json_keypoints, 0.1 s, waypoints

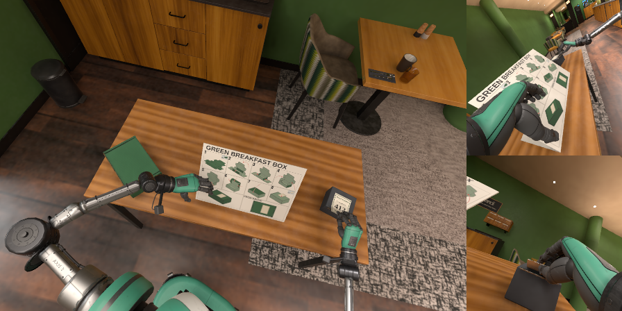R 753 -296 99, 76 45 -46, 51 3 86, 0, tips 15 43 123, 24 53 126, 4 55 123, -12 57 120, -27 53 110. L 480 242 164, 15 -32 -93, -70 63 -33, 80, tips 15 1 125, 21 -94 126, 4 -94 125, -12 -95 122, -27 -94 107. Base. Camera 246 34 1065, 45 19 -87, 52 -85 9
{"right": {"points": [661.0, -350.1, 154.3, 747.6, -296.2, 90.2, 757.7, -295.6, 107.5], "thumb": [15.1, 43.2, 122.9], "index": [23.7, 52.5, 125.9], "middle": [4.0, 54.5, 123.0], "ring": [-11.8, 57.4, 120.4], "little": [-27.3, 53.2, 109.6]}, "left": {"points": [461.9, 281.2, 275.9, 445.3, 274.1, 147.1, 515.3, 210.5, 180.7], "thumb": [14.9, 1.0, 124.8], "index": [21.1, -94.3, 125.7], "middle": [4.2, -94.3, 125.3], "ring": [-12.0, -95.1, 122.0], "little": [-27.1, -94.1, 107.3]}, "base": [0.0, 0.0, 0.000]}

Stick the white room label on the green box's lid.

{"right": {"points": [668.8, -343.1, 184.7, 755.8, -291.0, 119.8, 766.5, -290.5, 137.9], "thumb": [21.6, 66.0, 112.0], "index": [19.6, 33.2, 116.8], "middle": [4.0, 53.9, 123.1], "ring": [-11.8, 57.8, 120.4], "little": [-27.1, 54.0, 109.6]}, "left": {"points": [462.8, 281.9, 276.7, 445.6, 275.1, 147.8, 516.7, 211.3, 181.5], "thumb": [14.9, 0.9, 124.8], "index": [21.1, -94.5, 125.7], "middle": [4.4, -94.4, 125.2], "ring": [-12.0, -96.5, 121.1], "little": [-27.2, -95.0, 107.1]}, "base": [0.2, -0.6, 0.000]}
